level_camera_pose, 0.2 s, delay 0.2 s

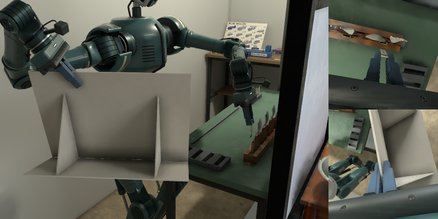R -229 231 844, 56 81 18, -7 26 -96, 3. L 317 480 1167, 22 96 -15, -56 0 -83, 11. Base. Camera 623, 0 34 94, 100 1 0
R443558461556581518493526404003 L579620542522596485444500417011 B500500500

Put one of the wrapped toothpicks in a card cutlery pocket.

R443557461556581518494526404000 L581621541522596484444500417009
